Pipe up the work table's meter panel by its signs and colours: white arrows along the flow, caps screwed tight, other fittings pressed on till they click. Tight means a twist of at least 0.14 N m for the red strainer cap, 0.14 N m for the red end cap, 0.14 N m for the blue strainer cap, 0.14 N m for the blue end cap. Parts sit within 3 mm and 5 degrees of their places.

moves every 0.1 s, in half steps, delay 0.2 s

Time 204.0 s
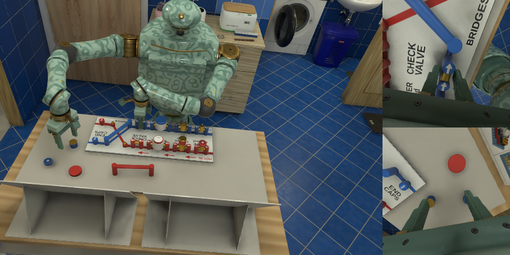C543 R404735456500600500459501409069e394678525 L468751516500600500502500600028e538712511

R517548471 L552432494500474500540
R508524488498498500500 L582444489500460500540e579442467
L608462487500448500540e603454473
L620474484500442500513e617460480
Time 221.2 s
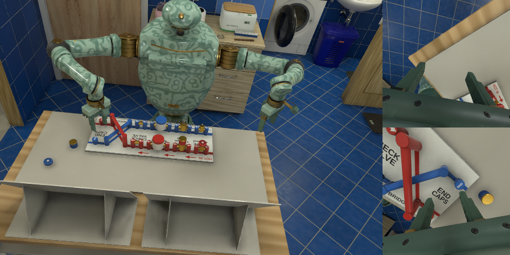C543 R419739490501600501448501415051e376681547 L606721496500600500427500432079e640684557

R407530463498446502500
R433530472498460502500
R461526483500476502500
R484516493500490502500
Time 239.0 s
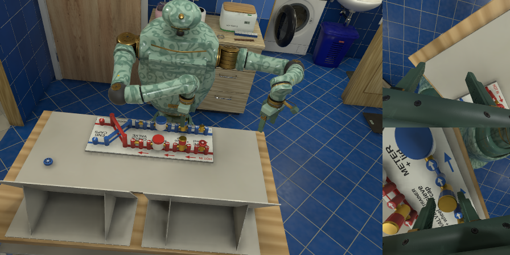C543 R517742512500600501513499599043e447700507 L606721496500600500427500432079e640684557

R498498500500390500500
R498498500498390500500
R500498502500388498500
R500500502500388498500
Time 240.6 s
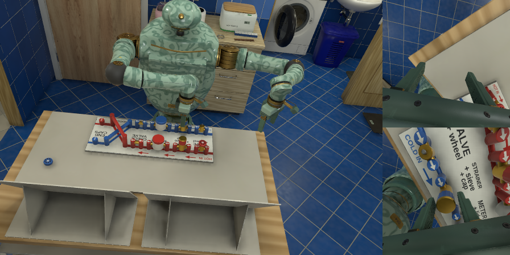C543 R517742512500600500501500400043e446675507 L606721496500600500427500432079e640684557

R498498502500390500500
R500500502500388500500
R500500500500388498500
R500498500500390498500
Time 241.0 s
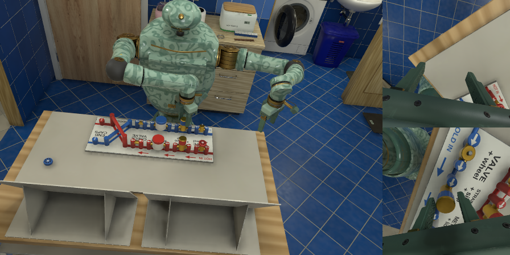C543 R517741512500600500575500433043e447671508 L606721496500600500427500432079e640684557

R500498500500390500500
R500500502500394500500
R500500502500426500500
R498500500500464500482
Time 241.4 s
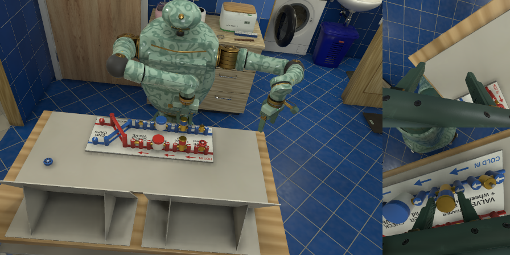C543 R517741512500600500599500510043e448668509 L606721496500600500427500432079e640684557

R500498500500490500500
R500498502500508500500
R500498502500534500500
R500498502500560500500
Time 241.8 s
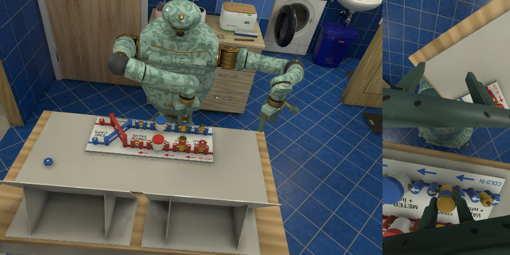C543 R517742512500600500594500534032e448667509 L606721496500600500427500432079e640684557

R500498502500584500500
R500498502500600500500e496516496
R500498502500606500500
R502498502500608502500
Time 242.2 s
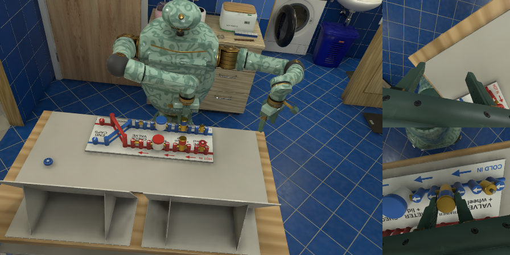C543 R517742512500600500599500484032e447669508 L605721496500600500427500432079e640684557

R502498500500608502500
R502498500500608500500
R502498500500608500500e496526494
R502498500500608500500
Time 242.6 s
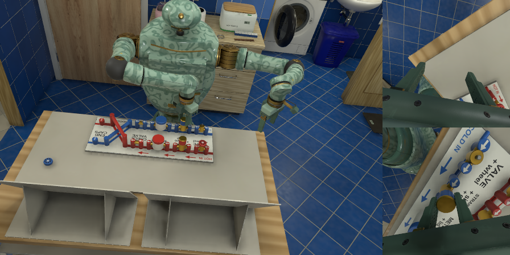C543 R517742512500600500557500418032e446673507 L605721496500600500427500432079e640684557

R502498500502608500500
R504498498502608500500
R504498498500608500500
R504498498500608500500
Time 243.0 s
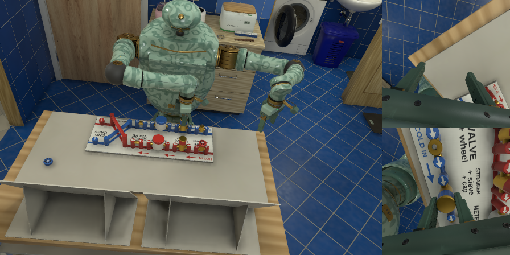C543 R517742513500600500480500402032e445678506 L605721496500600500427500432079e640684557

R502498496502608500500
R502498496502610500500
R502498496500610500500
R502498496500608500500e502532498
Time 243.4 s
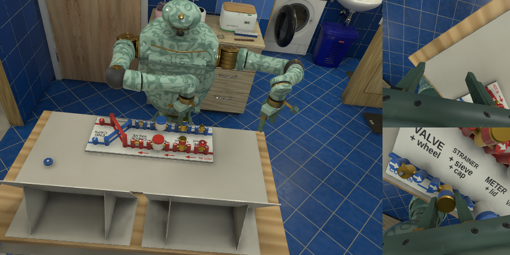C543 R517742513500600500415500447032e445682506 L606721496500600500427500432079e640684557

R502498496500608500500
R502498496500608500500
R500498494502608500500
R500498494502610500500
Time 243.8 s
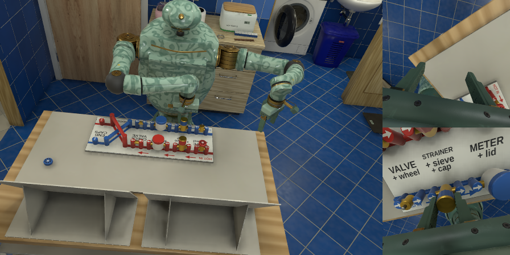C543 R517742513500600500403500525032e445689506 L606721496500600500427500432079e640684557

R500498494500610500500
R500498496500606502500
R498498496500588502500e504530504
R498498496502570500500
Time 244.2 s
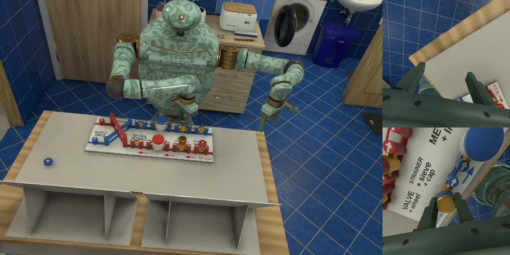C543 R517742513500600500451500587032e446695506 L606721496500600500427500432079e640684557

R500498496502552500504
R500498496500538500500
R502498498500522500500
hold
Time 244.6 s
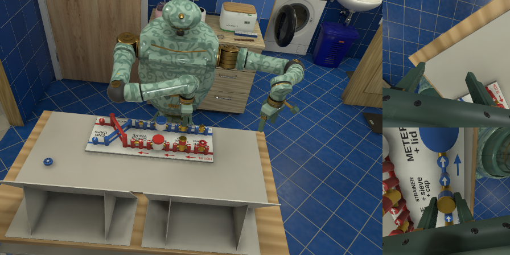C543 R517742513500600500496500600032e446700507 L605721496500600500427500432079e640684557

R502498496
R502498496500502500500
hold
hold
R502500496500502500513
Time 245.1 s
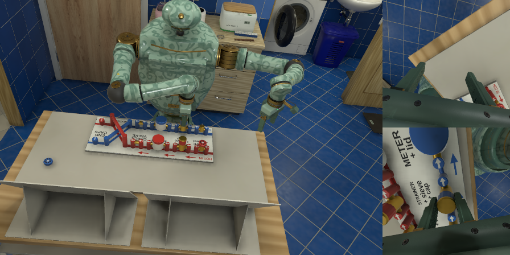C543 R517742513500600500502500600032e446700507 L605721496500600500427500432079e640684557

hold
hold
R500494502
R498480504
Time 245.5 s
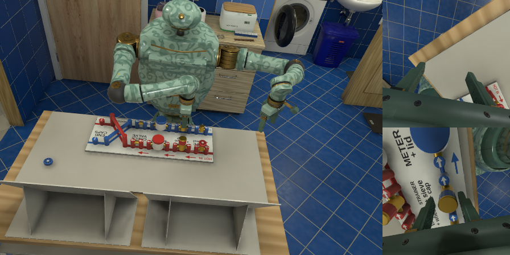C543 R517742512500600500503500600045e446700507 L606721496500600500427500432079e640684557

R494464500500498500500
R476452489500496500500
R449448480500494500508
R419466469500490500500
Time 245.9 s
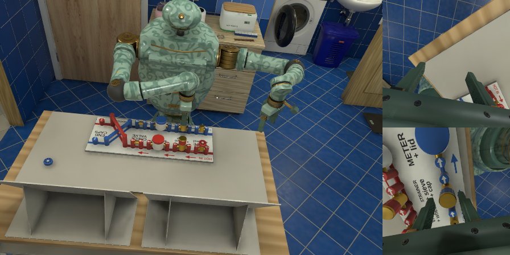C543 R515736511500600500502500600045e444695506 L606721496500600500427500432079e640684557

R401492459500488500500
R393506455500486500500
R392510453500486502500
R393510455500486502500
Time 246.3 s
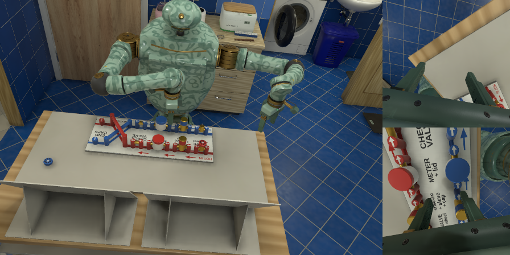C543 R495732503501600500493500600053e424692509 L606721496500600500427500432079e640684557

R393512455500488500500
R393512455498488500500
R393510455498486502500
R395510455500486502500
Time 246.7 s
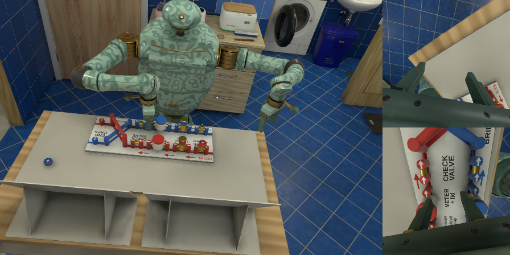C543 R471735493501600500483500599053e404690517 L606721496500600500427500432079e640684557

R394510453500488500500
R392510453498488500500
R393510455498486502500
R395510455498486502500
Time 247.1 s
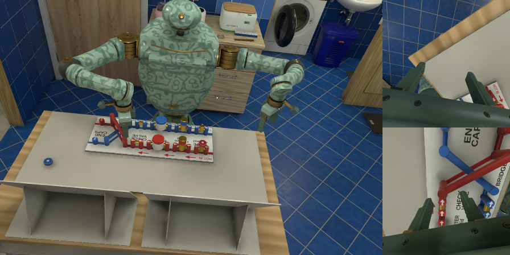C543 R448737483501600501473500596053e391689527 L606721496500600500427500432079e640684557

R394510453500488500500
R394512453500488500500
R395510455498486502500
R393510455498486502500
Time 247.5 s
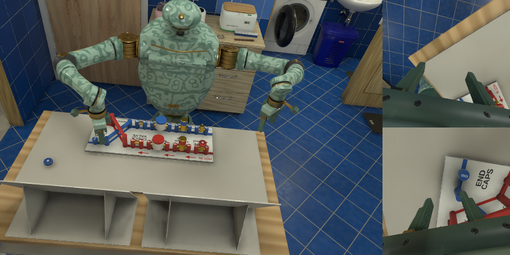C543 R424740473501600501464499593053e385688533 L606721496500600500427500432079e640684557

R394510453498486502500
R394512451498488502500
R396512451498488500500
R401514455498488500500
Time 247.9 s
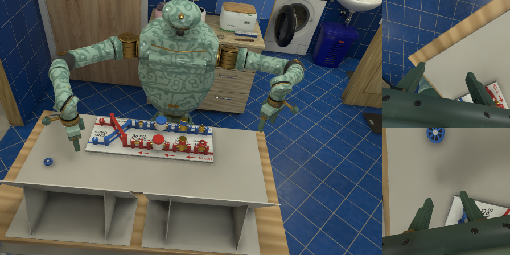C543 R401742464500600501455500589053e385688534 L606721496500600500427500432079e640684557

R411518461498488502500
R435520470498492502500
R463520481500494502500
R486514490
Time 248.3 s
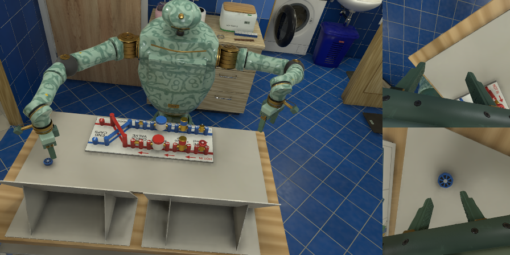C543 R381746456501600500447500585053e391689527 L605721496500600500427500432079e640684557

hold
hold
hold
R500498500
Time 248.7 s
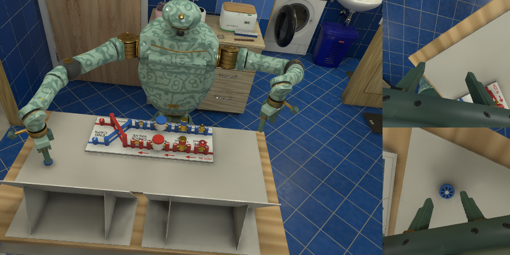C543 R379748455500600501446499584053e393690525 L606721496500600500427500432079e640684557

hold
R500504502
R500514502
R498526502
R498536502
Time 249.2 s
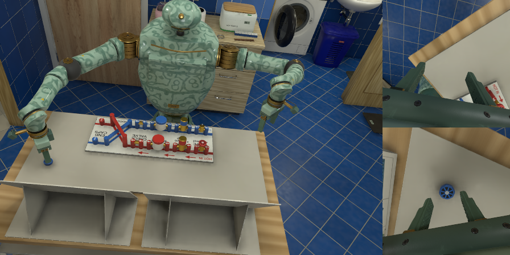C543 R379749455500600501446499584053e393690525 L606721496500600500427500432079e640684557

R500538502
R502530502
R500520500498500500500
R500510500
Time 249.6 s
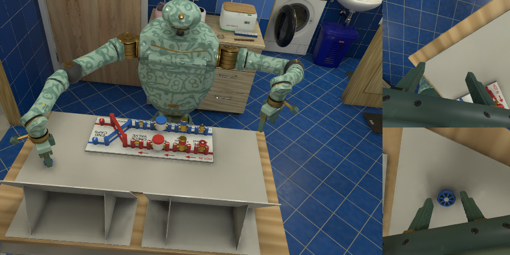C543 R379757455500600501446499584053e393694525 L605721496500600500427500432079e640684557

hold
R500500502
hold
R500500502500500500470
hold
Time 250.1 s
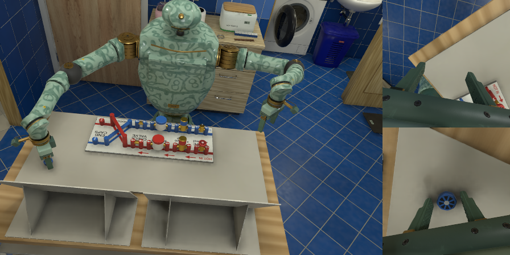C543 R379758455500600500446500584053e393695526 L606721496500600500427500432079e640684557

R500498500
hold
hold
hold
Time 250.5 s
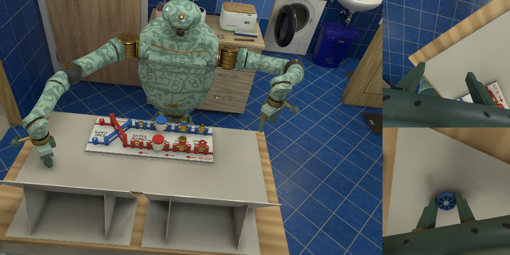C543 R379758455500600500446500584034e393695526 L606721496500600500427500432079e640684557

R502480502
R506456504
R526434513
R553422522
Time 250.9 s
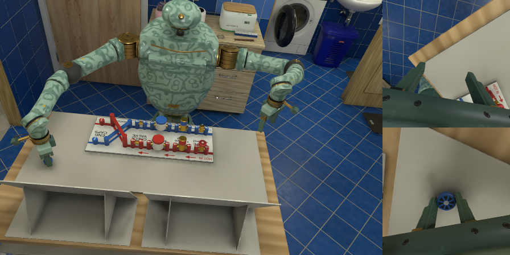C543 R380754455500600500446500584034e392693526 L605721496500600500427500432079e640684557

R583436531
R603460539
R613478544
R617486544
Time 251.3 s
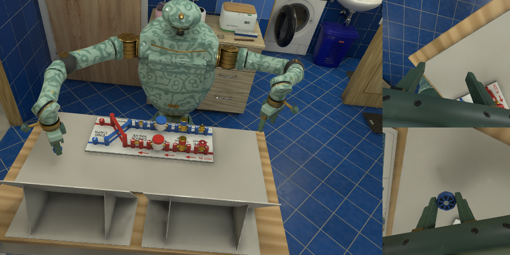C543 R396741461499600499446500584034e386687533 L606721496500600500427500432079e640684557

R617488544
R619488544
R619488544
R619488544
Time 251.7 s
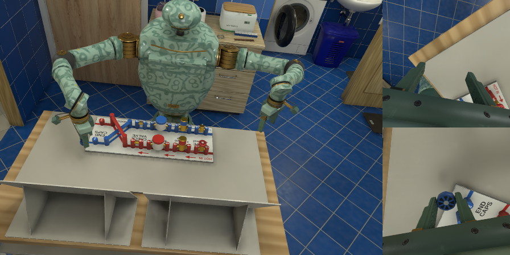C543 R421738470499600499446500584034e386687533 L606721496500600500427500432079e640684557

R617488544
R617490544502500500500
R619490544
R619488544
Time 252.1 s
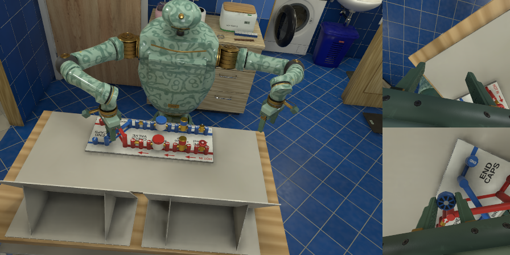C543 R447736479499600499447500584034e392687526 L605721496500600500427500432079e640684557

R619488544
R617488544
R617488544
R615490544
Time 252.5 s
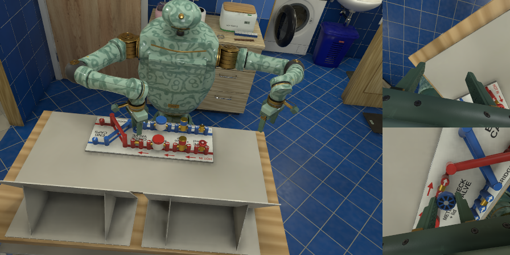C543 R473734488499600500447500585034e407687516 L606721496500600500427500432079e640684557

R615488542
R617488542
R617488542
R615488542
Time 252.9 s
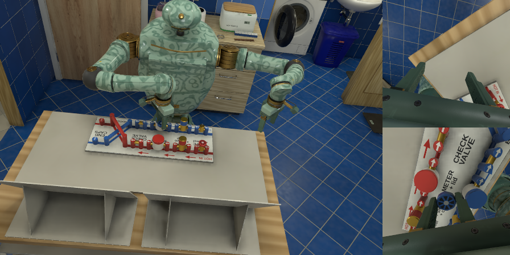C543 R498731497499600500447500585034e428686508 L606721496500600500427500432079e640684557

R615488542
R615492542502500498500
R611504540
R599518537e597518517
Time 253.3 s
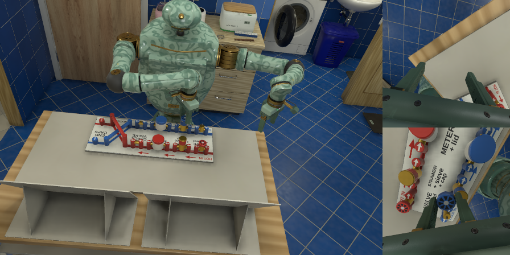C543 R523729506499600500447499585034e452685506 L606721496500600500427500432079e640684557

R567530524e562528514
R532534511
R508524504
hold
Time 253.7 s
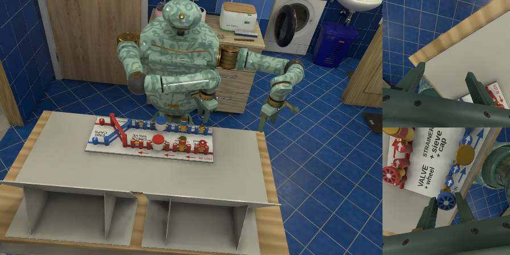C543 R538735511499600500447499585034e467689509 L606721496500600500427500432079e640684557

R500500500
hold
R500500500
R498508502
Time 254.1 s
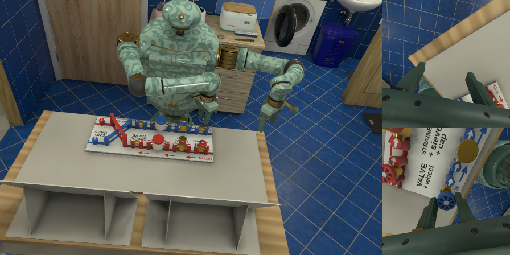C543 R539736511500600500446500584034e467690509 L606721496500600500427500432079e640684557

R500514502500498500500
R500516502
R500518502
R500518502
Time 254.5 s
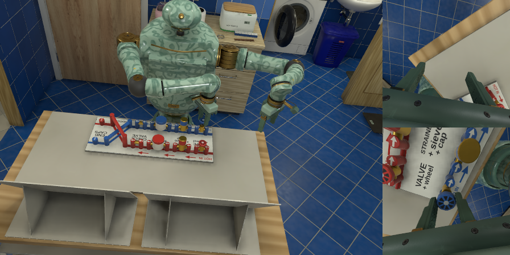C543 R539739512500600500446500584034e467692509 L606721496500600500427500432079e640684557

R500518500
R500518500
R500518500
R500516500
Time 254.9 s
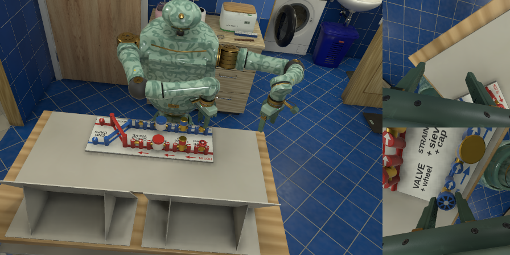C543 R539743512500600500446500584034e467694509 L606721496500600500427500432079e640684557

R500524500
hold
R500524500
hold
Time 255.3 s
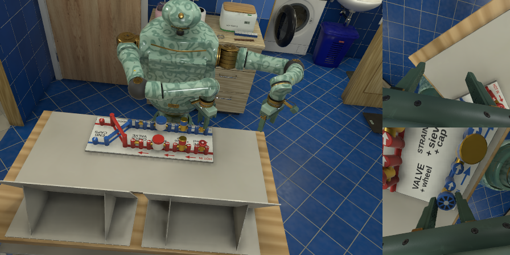C543 R539743512500600500446500584035e467695509 L605721496500600500427500432079e640684557

hold
R500512500
R500502500
R500498500
R500496500
hold
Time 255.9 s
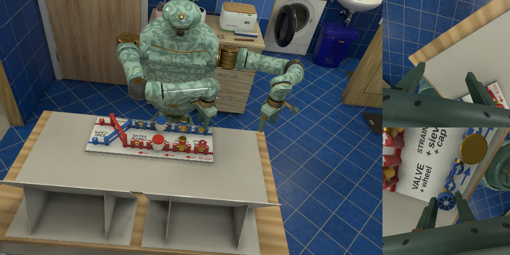C543 R539743512500600500446500584034e467695509 L606721496500600500427500432079e640684557

hold
R500498500500500500513
hold
hold
R500494500
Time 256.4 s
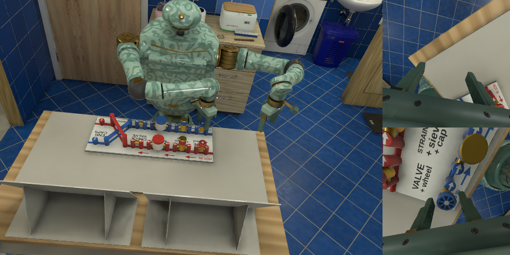C543 R539743512500600500446500584047e467695509 L606721496500600500427500432079e640684557

R498478500
R490462500500500500532
R458452497
R420452495
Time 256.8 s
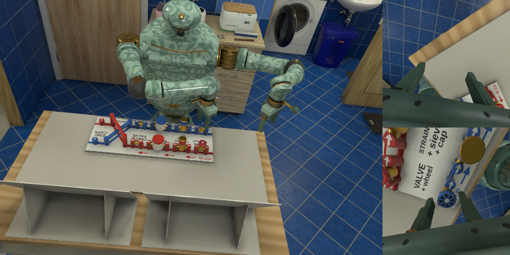C543 R538739511500600500446500584077e466692509 L606721496500600500427500432079e640684557

R392464491
R380476490
R376482490500500502500e380498500
R374484492
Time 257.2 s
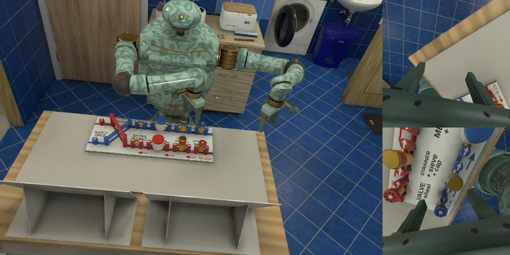C543 R517731510501600500446500584079e446687506 L606721496500600500427500432079e640684557

R374486492
R374486490500500502500
R374486490
R374486490
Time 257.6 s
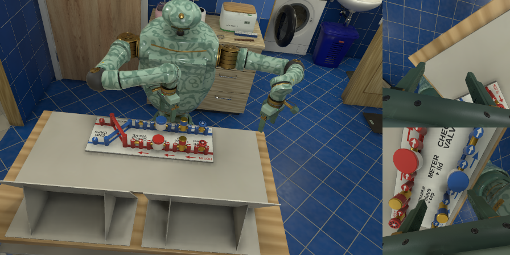C543 R491727508501600500446501584079e419686510 L606721496500600500427500432079e640684557

R374486490
R374486490
R376484492
R376484492
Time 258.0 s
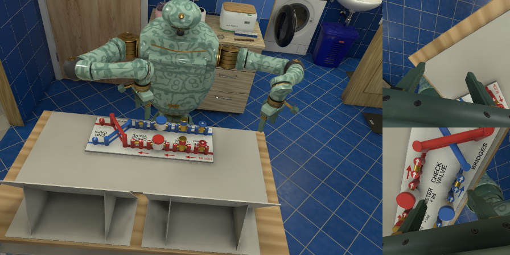C543 R463724505501600500446500584079e395684524 L606721496500600500427500432079e640684557

R376486490
R376486490
R378488490
R388494492
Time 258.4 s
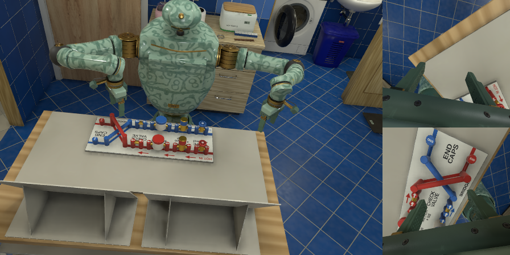C543 R437721503501600500446500584079e378682543 L606721496500600500427500432079e640684557

R416504493
R448512496
R474510499
hold
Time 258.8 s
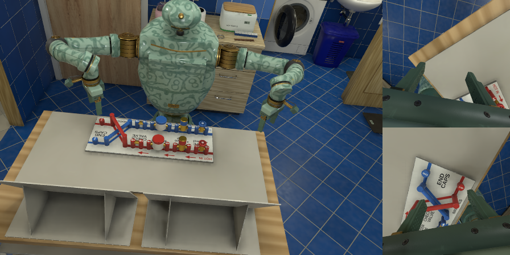C543 R418722502501600500446500584079e372682555 L605721496500600500427500432079e640684557

hold
hold
hold
hold
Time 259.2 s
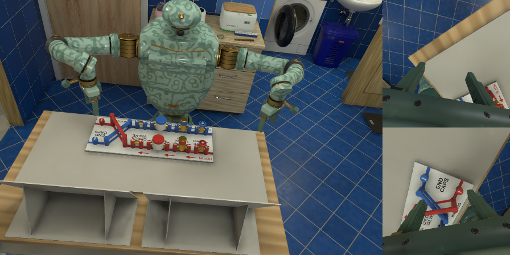C543 R417722502500600500446500584079e372683556 L606721496500600500427500432079e640684557

hold
hold
hold
hold
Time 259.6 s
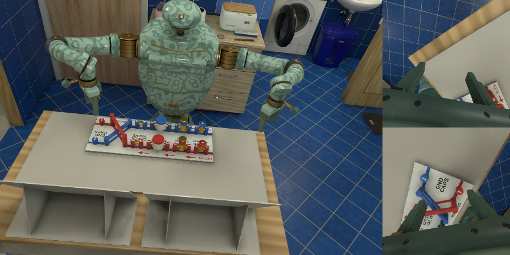C543 R417722502500600500446500584079e372683556 L606721496500600500427500432079e640684557

hold
hold
hold
hold
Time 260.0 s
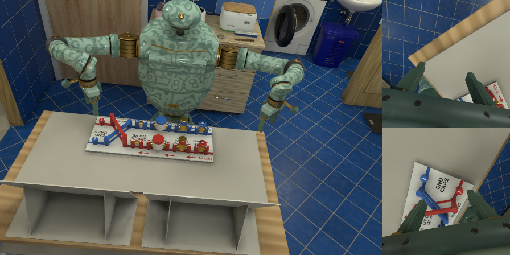C543 R417722502500600500446500584079e372683556 L606721496500600500427500432079e640684557

done
